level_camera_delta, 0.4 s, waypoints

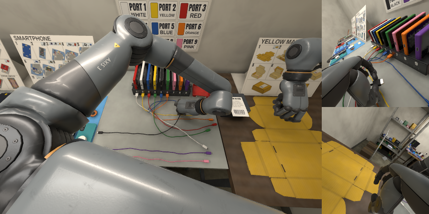R 465 410 234, 9 100 0, -11 1 -99, 13, tips 17 26 108, 26 67 109, 6 44 75, -13 40 67. L 112 529 317, 1 98 22, 97 5 -26, 3, tips 17 -32 108, 25 -58 110, 6 -45 63, -13 -42 57. Base. Head 18 58. Camera 576, 0 84 54, 100 0 0

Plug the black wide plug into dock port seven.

R500500500500500500501t500500500i500500500m500500500r500500500 L470513535501457500497t503481490i499518488m500500500r500500500 B500500500 E500500
